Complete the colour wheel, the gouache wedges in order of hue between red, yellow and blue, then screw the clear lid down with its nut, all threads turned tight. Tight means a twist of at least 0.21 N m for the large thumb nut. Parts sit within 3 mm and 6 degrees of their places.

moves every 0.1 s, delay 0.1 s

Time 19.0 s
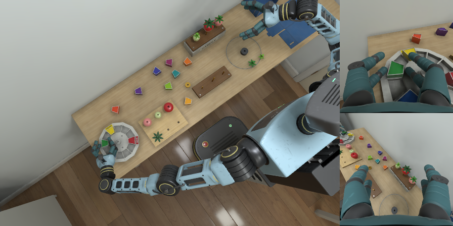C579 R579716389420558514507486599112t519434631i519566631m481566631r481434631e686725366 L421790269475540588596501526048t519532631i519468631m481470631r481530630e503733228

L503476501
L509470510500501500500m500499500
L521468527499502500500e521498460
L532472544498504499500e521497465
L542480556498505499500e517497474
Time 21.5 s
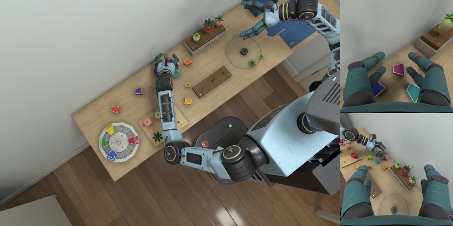C579 R580716389420558514507486599112t519434631i519566631m481566631r481434631e687724366 L501782378507557582600499492048t519532631i519468631m481468631r481531631e512745259

hold
hold
L499500499
hold
hold
L500507499
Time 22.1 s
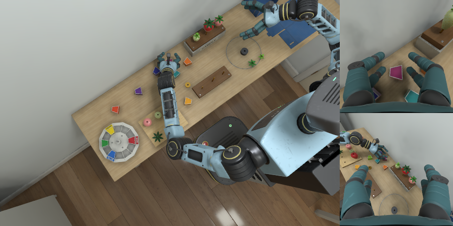C579 R580716389420558514507486599112t519434631i519566631m481566631r481434631e687725366 L502785380507557582600500492048t519532631i519468631m481468631r481531631e513745260

L499514500
L499519500
L500518499
L500512499
hold
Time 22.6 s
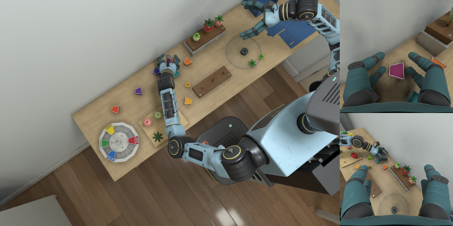C579 R580716389420558514507486599112t519434631i519566631m481566631r481434631e687725366 L502792380507557582600500492048t519532631i519468631m481468631r481531631e514746261

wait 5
L500500498
hold
hold
hold
Lt500495500i500505500m500505500r500495500
hold
Lt500495500m500505500
Lt500495500i500505500m500505500r500495500
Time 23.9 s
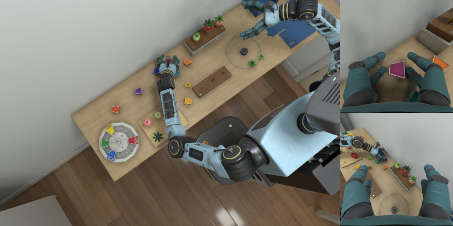C579 R580716389420558514507486599112t519434631i519566631m481566631r481434631e687725366 L502793380507557582600500492041t519528631i519472631m481471631r481528631e515747261

Lt500495500i500505500m500505500r500495500
Lt500499500i500501500m500501500r500499500
Lt500492498i500513497m500513497r500488497
Lt500484494i500524491m500525490r500476491
Lt500480492i500530487m500531486r500469487
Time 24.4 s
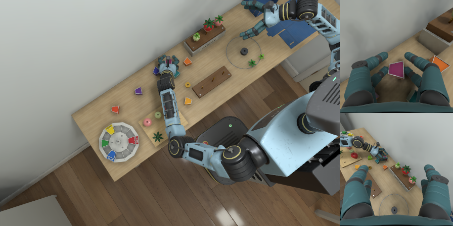C579 R580716389420558514507486599112t519434631i519566631m481566631r481434631e687725366 L502793380507557582600500492026t519521630i519479630m481477631r481523631e515747261

Lt500505502i500494502m500500501r500500501
L501497499m500499501
L500487498
L499475496500501500500i500490503
L494463483500502500500t500501500r500498500
